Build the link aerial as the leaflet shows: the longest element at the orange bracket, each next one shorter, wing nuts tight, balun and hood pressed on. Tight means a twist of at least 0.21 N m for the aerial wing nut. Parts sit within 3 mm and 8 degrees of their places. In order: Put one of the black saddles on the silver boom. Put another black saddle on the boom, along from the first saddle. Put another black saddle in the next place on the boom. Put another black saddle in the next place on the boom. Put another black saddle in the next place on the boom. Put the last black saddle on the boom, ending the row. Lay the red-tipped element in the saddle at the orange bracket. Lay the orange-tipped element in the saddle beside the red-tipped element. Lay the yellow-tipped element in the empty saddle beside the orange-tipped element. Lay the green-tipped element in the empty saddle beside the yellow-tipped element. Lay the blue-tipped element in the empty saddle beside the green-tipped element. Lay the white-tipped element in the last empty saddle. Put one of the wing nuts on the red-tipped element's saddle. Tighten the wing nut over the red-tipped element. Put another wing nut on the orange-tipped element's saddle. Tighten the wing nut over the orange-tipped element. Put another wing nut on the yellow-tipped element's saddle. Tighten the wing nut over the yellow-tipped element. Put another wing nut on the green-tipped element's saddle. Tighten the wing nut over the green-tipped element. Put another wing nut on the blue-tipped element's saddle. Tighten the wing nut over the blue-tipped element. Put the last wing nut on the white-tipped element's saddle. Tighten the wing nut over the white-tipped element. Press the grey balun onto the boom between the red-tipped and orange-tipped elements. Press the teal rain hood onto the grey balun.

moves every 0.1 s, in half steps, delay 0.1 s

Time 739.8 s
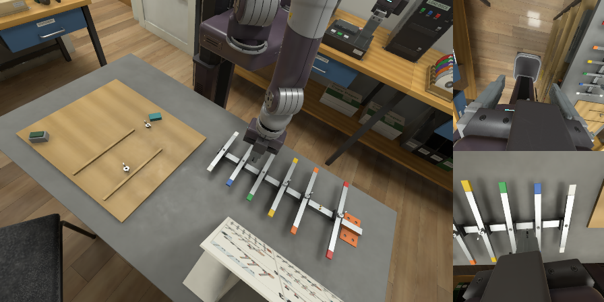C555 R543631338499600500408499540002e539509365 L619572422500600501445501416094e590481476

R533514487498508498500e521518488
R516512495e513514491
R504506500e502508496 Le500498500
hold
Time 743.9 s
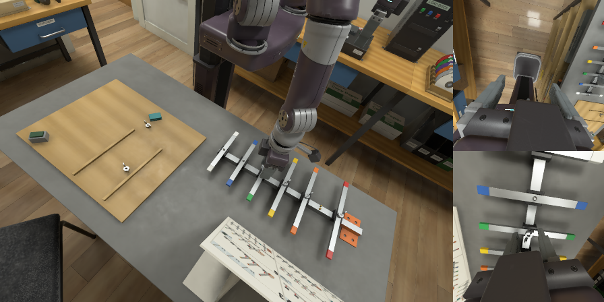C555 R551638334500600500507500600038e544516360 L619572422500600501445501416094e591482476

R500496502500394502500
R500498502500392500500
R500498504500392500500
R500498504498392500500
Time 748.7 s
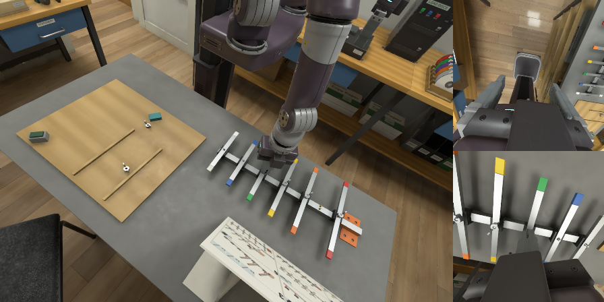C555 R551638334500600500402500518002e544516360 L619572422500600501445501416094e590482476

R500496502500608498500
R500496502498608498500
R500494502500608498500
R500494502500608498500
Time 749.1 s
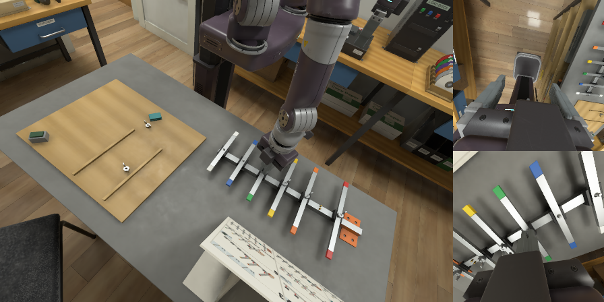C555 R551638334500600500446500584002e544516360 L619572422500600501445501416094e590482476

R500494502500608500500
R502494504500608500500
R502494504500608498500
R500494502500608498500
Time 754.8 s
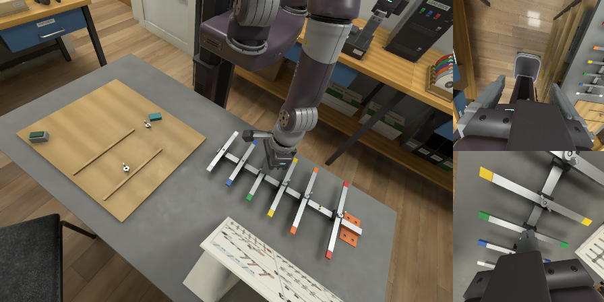C555 R551638334500600500509500400002e545515361 L619572422500600501445501416094e590482476

R500496502500608496500
R502496502500608496500
R502496502498608498500
R502496502498606498500
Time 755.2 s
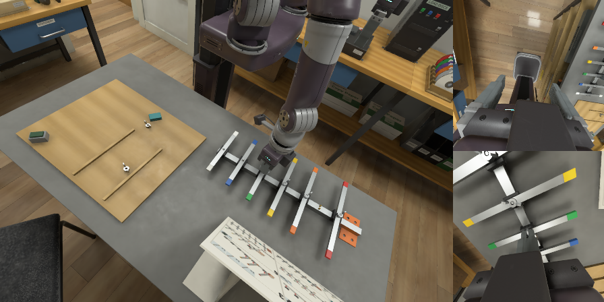C555 R551638334500600501426500433002e545515360 L619572422500600501445501416094e590482476

R502496502498608498500
R500496502500608498500
R500496502500606498500e498502506 Le500498500
R500496502498606500500
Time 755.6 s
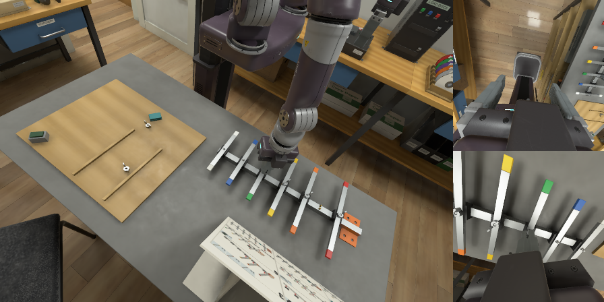C555 R551638334500600501400500509002e545515360 L619572422500600501445501416094e590482476

R500496502500608500500
R500496502500608498500
R500496502498608498500
R500496502500606500500
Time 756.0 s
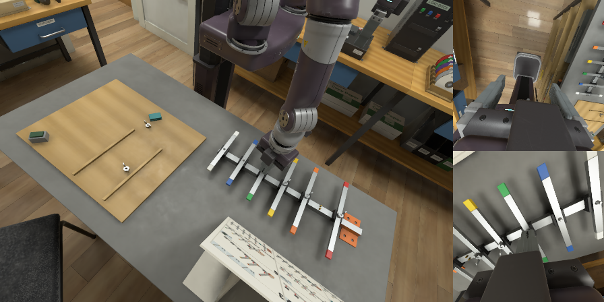C555 R551638334500600500438500578002e544516361 L619572422500600501445501416094e591481476

R500496502500606498500
R502496502500608498500
R502496502500608498500
R500496502500608498500
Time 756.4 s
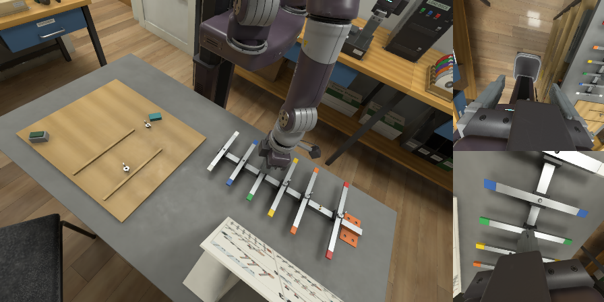C555 R551638334500600500514500599002e544516361 L619572422500600501445501416094e591481476

R500496502498608498500
R500496502498600500536
R500496502500562500500
hold
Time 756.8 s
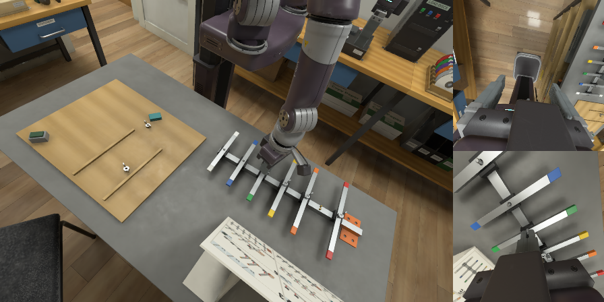C555 R551638334500600500581500559017e545516360 L619572422500600501445501416094e591481476

hold
R500498504498492500500
R500498504498454500500
R500498504500414500500
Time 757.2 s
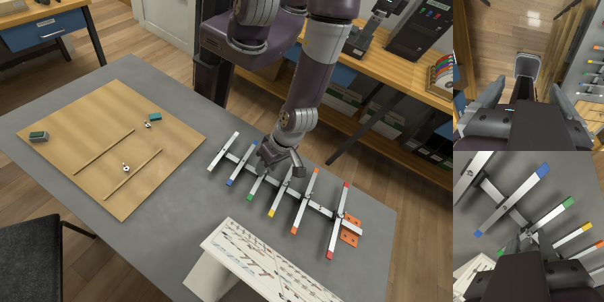C555 R551638334500600500585500553038e545515360 L619572422500600501445501416094e591481476

R500498502500396500500
R500498502500392500500
R500498502498392500500
R500498504498392500500
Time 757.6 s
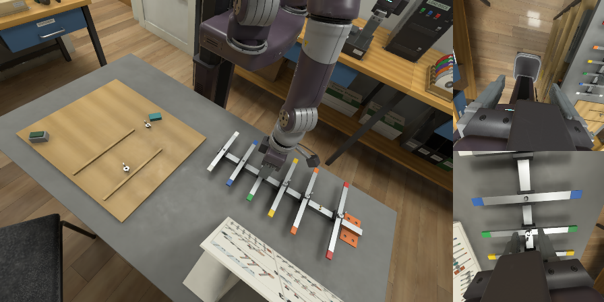C555 R551638334500600500528500596038e544516360 L619572422500600501445501416094e591481476

R500498504500392500500
R500498502500394500500
R498496502500394500500
R498496502498392502500
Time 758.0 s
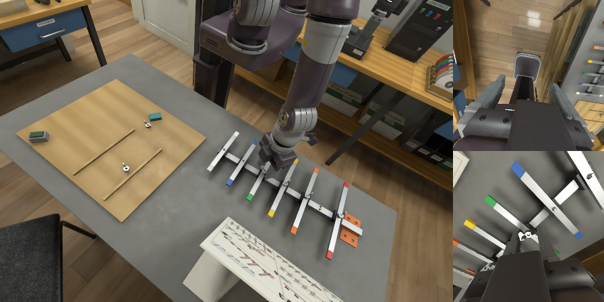C555 R551638334500600500458500591038e544516360 L619572422500600501445501416094e591481476

R500498504498392502500
R500498504500394500500
R500498504500394500500
R500498502500392502500
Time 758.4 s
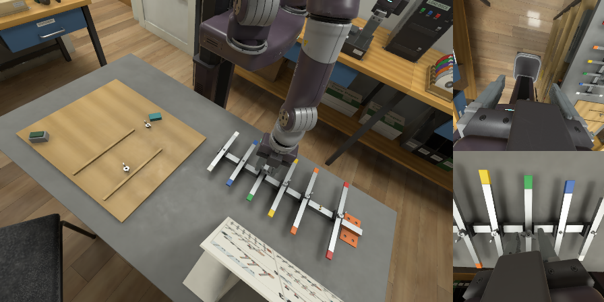C555 R551638334500600500403500523038e544516361 L619572422500600501445501416094e591481476

R500498502500392502500
R500498502498392500500
R500498502498394500500
R498498504500392502500
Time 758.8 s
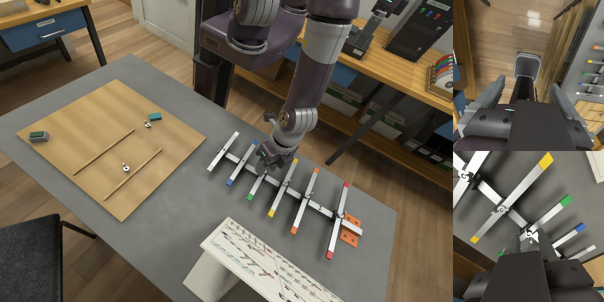C555 R551638334500600500417500444038e544516361 L619572422500600501445501416094e591481476

R500498504500392502500
R500496502498392500500
R500496502498394500500
R500498504500392500500
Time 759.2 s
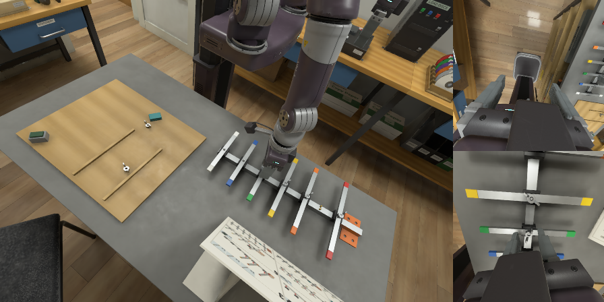C555 R551638334500600500484500401038e544516361 L619572422500600501445501416094e591481476

R500498504500392502500
R498498502498392502500
R500498502498392500500
R500498502500394500500
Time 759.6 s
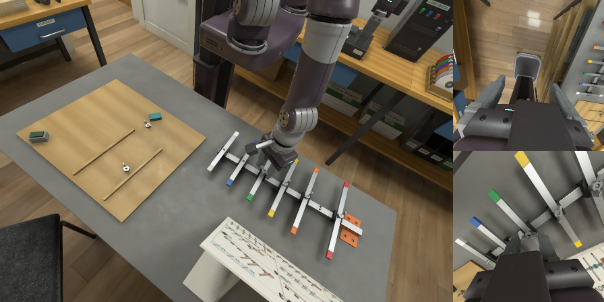C555 R551638334500600500562500421038e544516361 L619572422500600501445501416094e591481476

R500498502500394500500
R500498502498400500500
R500498504498438500500
hold
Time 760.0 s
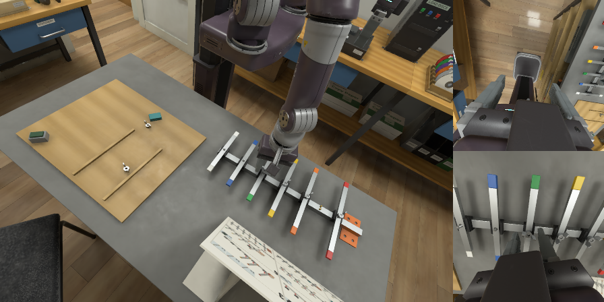C555 R551638334500600500599500489038e544516361 L619572422500600501445501416094e591481476

R500496502500498500500
R498496502500500500462
hold
hold
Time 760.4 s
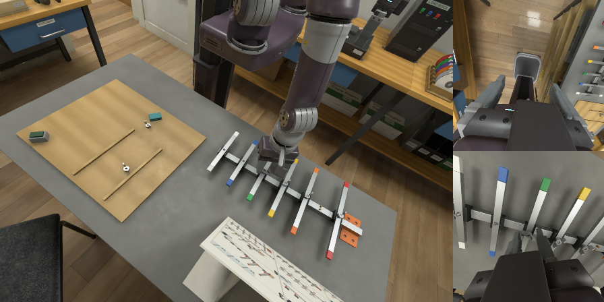C555 R551638334500600500600500498020e544516361 L619572422500600501445501416094e591481476

R500498504
hold
hold
R500498504500546500500
R500498504500590500500
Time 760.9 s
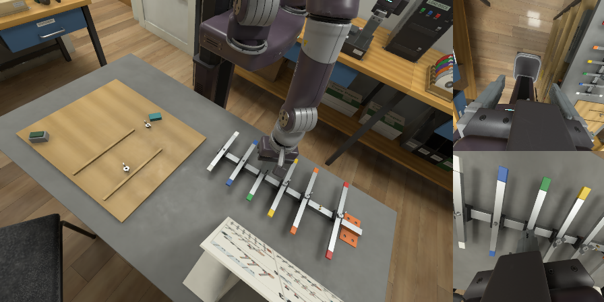C555 R551638334500600500600500493002e544516361 L619572422500600501445501416094e591481476

R500498504500606500500
R500498504500606498500
R500498502500606498500
R500498502502608498500
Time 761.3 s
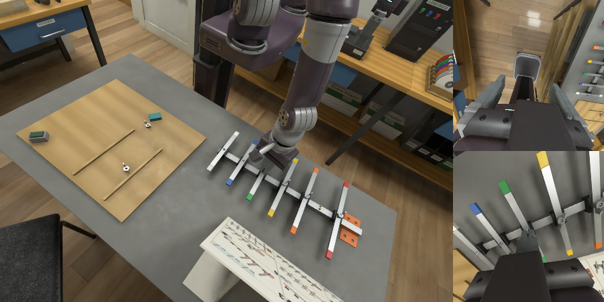C555 R551638334500600499565499424002e544516361 L619572422500600501445501416094e591481476

R500498502502608498500
R502498502500608498500
R502498502500608498500
R500498502500608498500
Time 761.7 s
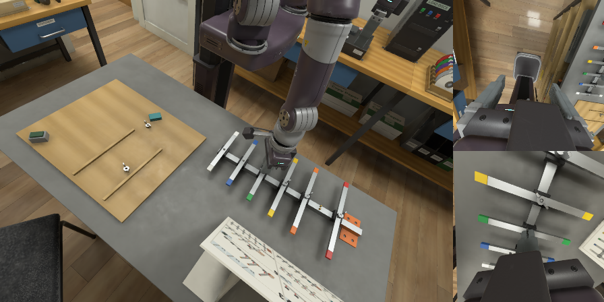C555 R551638334499600500489500401002e545516361 L619572422500600501445501416094e591481476

R500498502500608498500
R500498502500608498500
R500498502500608498500
R500498502498608498500
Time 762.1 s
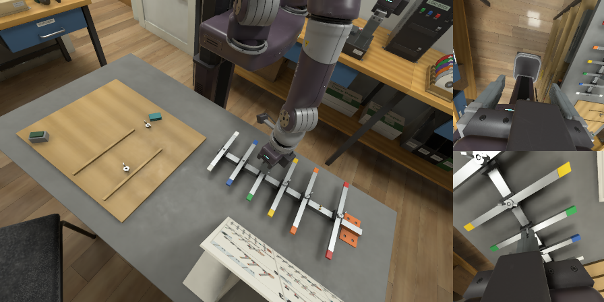C555 R551638334499600501420500440002e545516360 L619572422500600501445501416094e591481476

R500498502498608498500
R500498502498606498500
R500498502498606498500
R500498502500606500500
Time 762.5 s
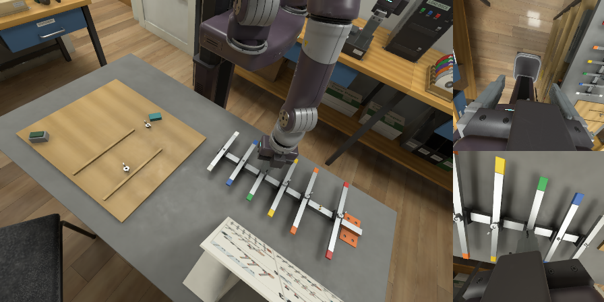C555 R551638334500600500402500518002e544516360 L619572422500600501445501416094e591481476

R500498502500608500500
R500498502500606498500
R500498502500608498500
R500498502500608500500
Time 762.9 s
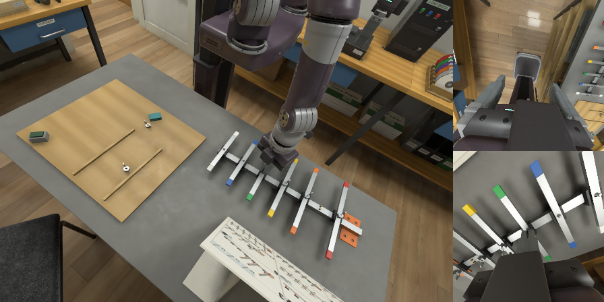C555 R551638334500600500446500584002e545516360 L619572422500600501445501416094e591481476

R500500502500606500500
R498498502500608498500
R498500502500608498500
R500500502500608498500e498504506 Le500498500
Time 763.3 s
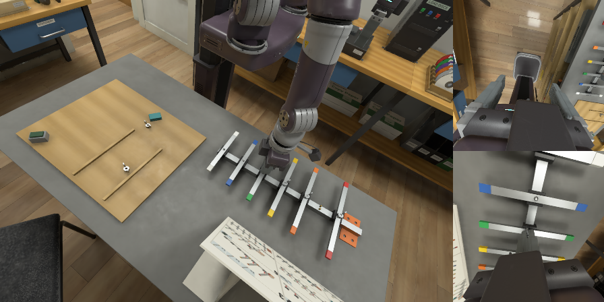C555 R551638334500600500524500597002e545516360 L619572422500600501445501416094e591481476

R500500502498608498500
R500500502498600500536
R500500502500562500500
R500498502498522498500
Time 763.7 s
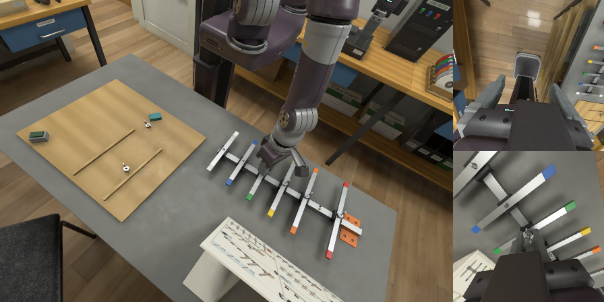C555 R551638334499600500584500555035e545516361 L619572422500600501445501416094e591481476

hold
R500496504500492500500
R500498504500454500500
R500498502498412500500
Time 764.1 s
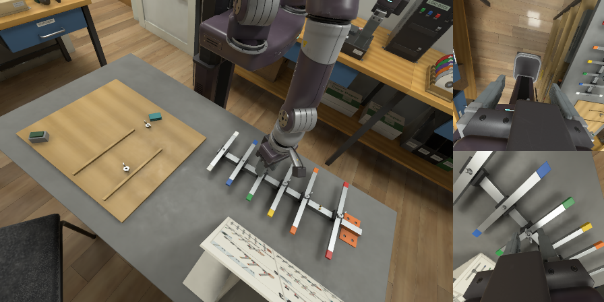C555 R551638334500600500582500557038e544516361 L619572422500600501445501416094e591481476

R500498502498394500500
R500498504500394502500
R500498504500392502500
R500496502500394500500
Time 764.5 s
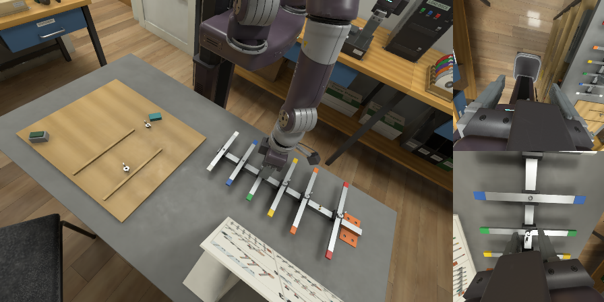C555 R551638334500600500518500598038e544516361 L619572422500600501445501416094e591481476

R500496502500394500500
R500498502498394500500
R500498502498392500500
R498498504500392500500
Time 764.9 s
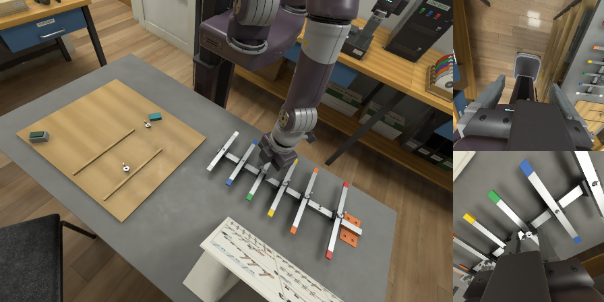C555 R551638334500600500449500586038e544516361 L619572422500600501445501416094e591481476

R498498504500392502500
R500498502500392502500
R500498502500394500500
R500498504500394500500
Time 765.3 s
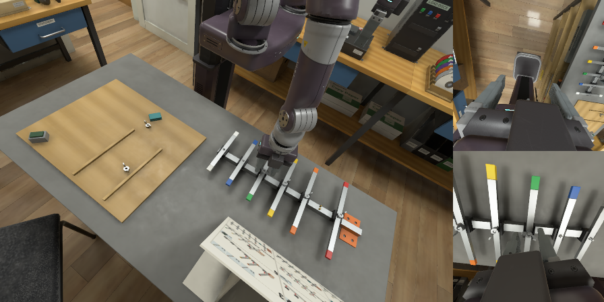C555 R551638334500600500401500512038e544516361 L619572422500600501445501416094e591481476

R500498504498392500500
R500496502498392500500
R500496502500392502500
R500498502500392502500
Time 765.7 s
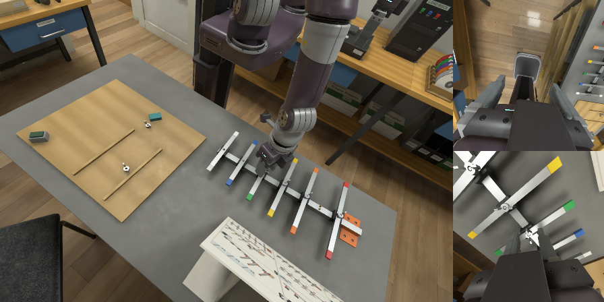C555 R551638334500600500424500435038e544516361 L619572422500600501445501416094e591481476

R500498504498394500500
R498498504498394500500
R498498502498394502500
R500498502500392502500
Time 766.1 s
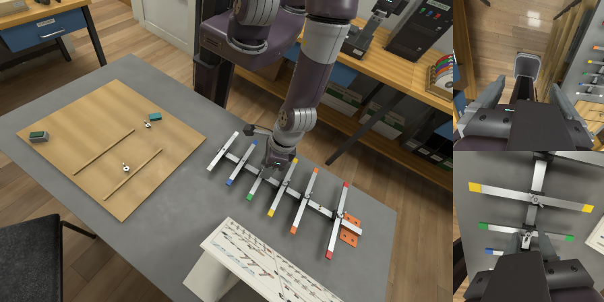C555 R551638334500600500495500400038e544516361 L619572422500600501445501416094e591481476

R500498504500394500500
R500498504498394500500
R500498502498394500500
R500498502500392500500
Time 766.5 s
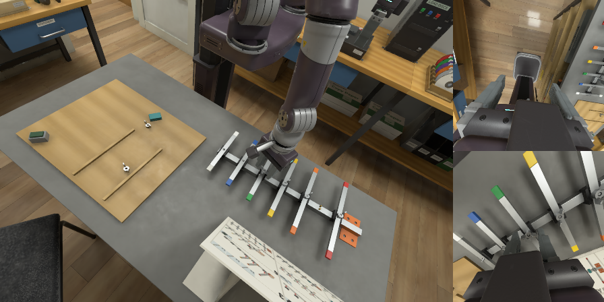C555 R551638334500600500569500428038e544516361 L619572422500600501445501416094e591481476

R500498502498394500500
R500496502498400500500
R500496504498438502500
R500498504500480500500
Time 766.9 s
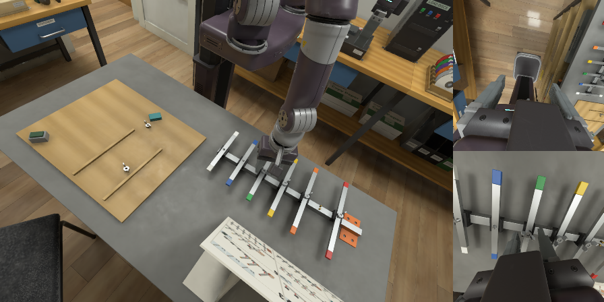C555 R551638334500600500600500495038e544516361 L619572422500600501445501416094e591481476

R500498502500498500500
R498498502500500500462
hold
hold
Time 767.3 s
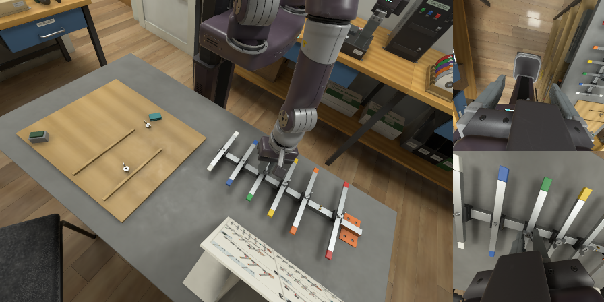C555 R551638334500600500600500499004e544516361 L619572422500600501445501416094e591481476

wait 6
R500498504
hold
hold
R500500504498526500500
R500506504500570500500
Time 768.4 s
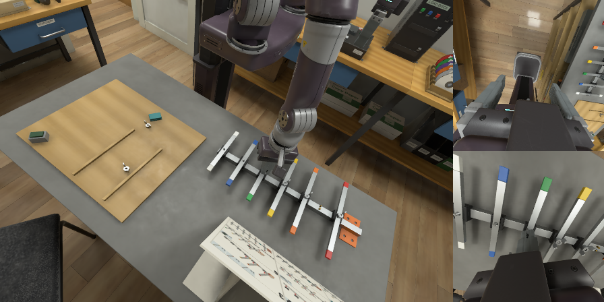C555 R551638334500600500600500499002e544516361 L619572422500600501445501416094e591481476

R500512504500600500500
R500514504500610500500
R502514504500612500500
R502514504500612500500
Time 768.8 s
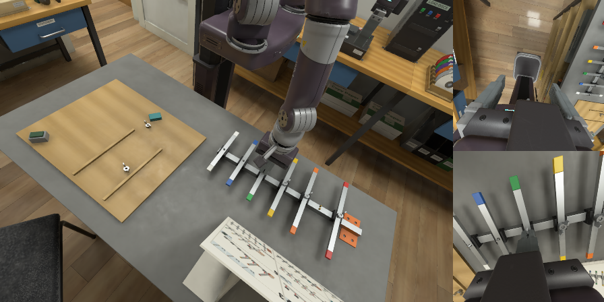C555 R551638334500600500579500438002e544516361 L619572422500600500445500416094e591481476

R502514504500612498500
R502512504502610498500
R502512504502610498500
R502512502502612498500
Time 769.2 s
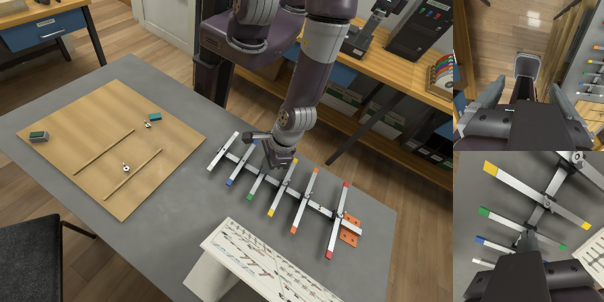C555 R551638334500600499507499400002e544516361 L619572422500600500445500416094e591481476

R502512502502612496500
R502512502500612496500
R502512502500612498500
R502512502500612498500
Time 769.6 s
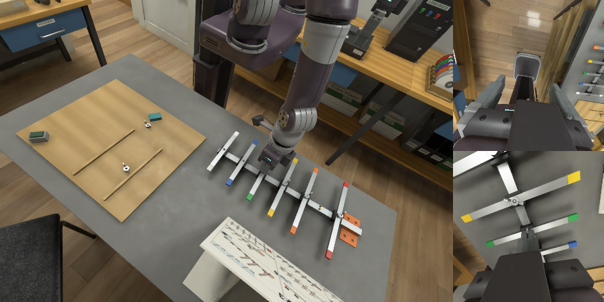C555 R551638334500600500438500422002e544516361 L619572422500600500445500416094e591481476

R502512502500612498500
R502512502500610498500
R500512502500600498500
R500512502500580498500
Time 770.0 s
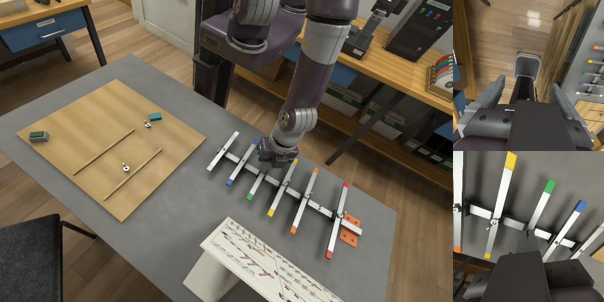C555 R551638334500600500400500504002e545516360 L619572422500600500445501416094e591481476

R500512502500566500500
R500512502500560500500
R500512502500560498500
R500512502500560498500
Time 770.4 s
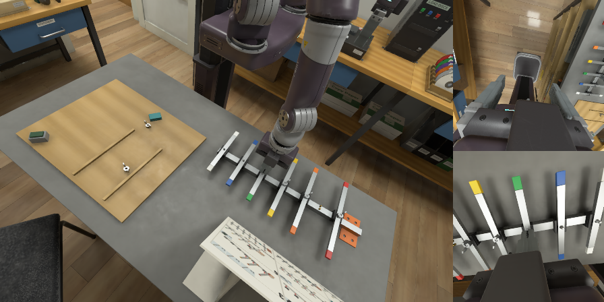C555 R551638334500600500416500554002e545516360 L619572422500600500445500416094e591481476

R500512502502560500500
R500512502502562500500
R500512502500548498500
R500512502500526498500
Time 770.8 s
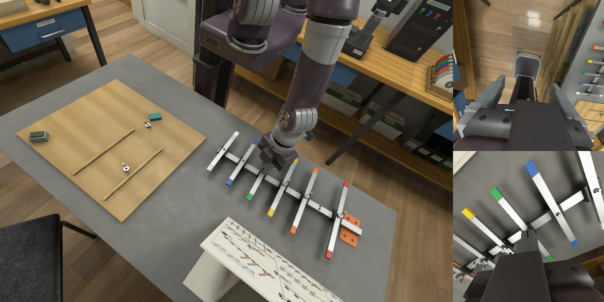C555 R551638334499600500447500585002e545516360 L619572422500600500445500416094e591481476

hold
hold
R500506502
R500502502500500498527
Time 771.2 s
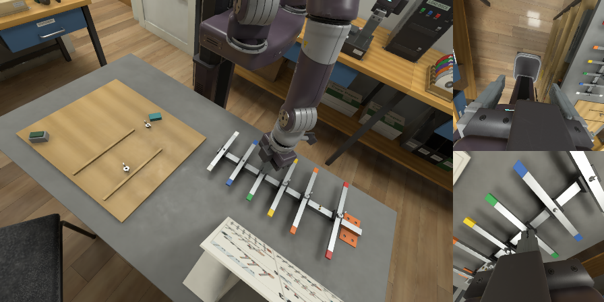C555 R551638334500600499455500589002e545516360 L619572422500600500445500416094e591481476

R500500502
hold
hold
R498494504500500500483
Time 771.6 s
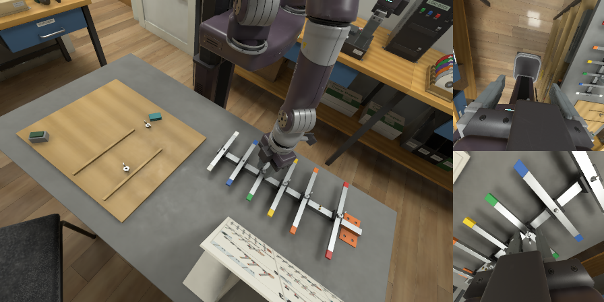C555 R551639334500600500455500589029e544516360 L619572422500600501445501416094e591481476

R496482506
R489470507500502500500
R458474519500510500500
R425484530500520500500
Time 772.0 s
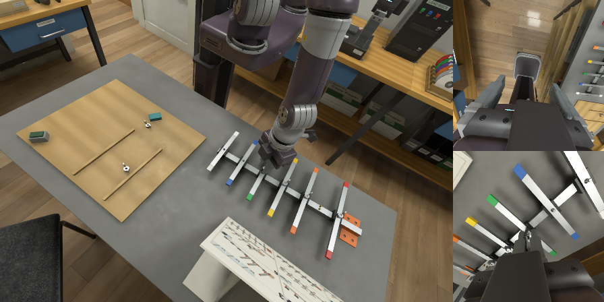C555 R550635335500600500456500590012e543513362 L619572422500600501445501416094e591481476

R408492539500528500500
R402498540500532502500
R400500540502536502500
R400498540502536502500
